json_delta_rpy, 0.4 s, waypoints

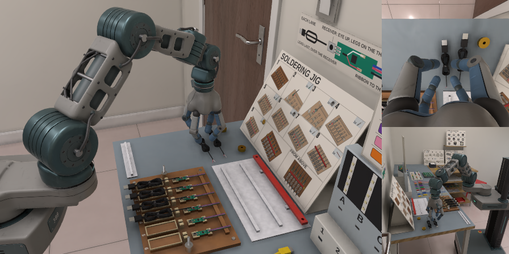R 552 317 850, -1 0 -100, 83 -55 0, 42, tips 0 -30 158, 31 0 157, 0 30 158, -31 0 158. Base. Camera 454 -601 1459, 5 84 -53, 100 -7 -2

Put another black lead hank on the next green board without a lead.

{"arm": {"position": {"x": 2.0, "y": 0.7, "z": -28.1}, "rotation": {"roll": 0.4, "pitch": -0.6, "yaw": 4.1}, "thumb": {"thumb_x": 0.0, "thumb_y": -0.1, "thumb_z": 0.0}, "index": {"index_x": 0.1, "index_y": 0.0, "index_z": -0.1}, "middle": {"middle_x": 0.0, "middle_y": -0.4, "middle_z": -0.1}, "ring": {"ring_x": -0.4, "ring_y": 0.0, "ring_z": -0.1}}, "base": {"forward": 0.1, "left": 0.0, "turn_left": 0.0}}
